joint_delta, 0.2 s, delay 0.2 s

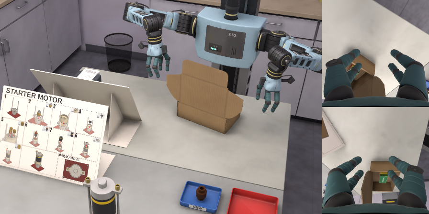R joints 116 51 -95 98 -67 91 57, 478 -184 177, 6 19 -98, -99 14 -3, 58, tips 19 -37 131, 19 37 131, -19 37 131, -19 -37 131. L joints 100 58 -78 92 101 -108 -111, 484 297 157, -2 -9 -100, 84 54 -6, 65, tips 19 41 131, 19 -41 131, -19 -41 131, -19 40 131. Torso joints 601. Base. Camera 2009 495 1124, -76 -33 -56, -42 91 3

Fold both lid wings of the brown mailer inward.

R500499500491496498492499t500500500m500500500r500499500 L500500500500500500500499i500500500m500500500r500501500 B500500500
